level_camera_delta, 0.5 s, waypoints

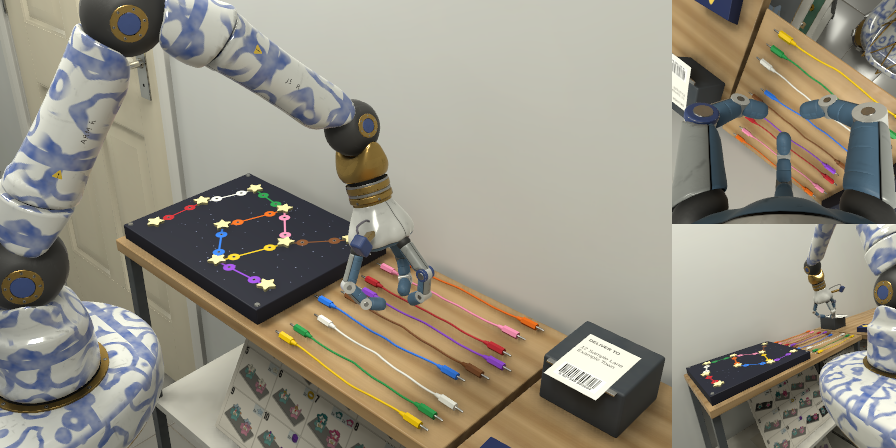R 75 665 942, 25 93 -28, -65 37 66, 39, tips 0 -28 133, 24 14 132, -24 14 132. Base. Camera 788, -1 50 87, 100 2 0

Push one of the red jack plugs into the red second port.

R620565545486499484499t500499500i500500500m500500500 B500500500
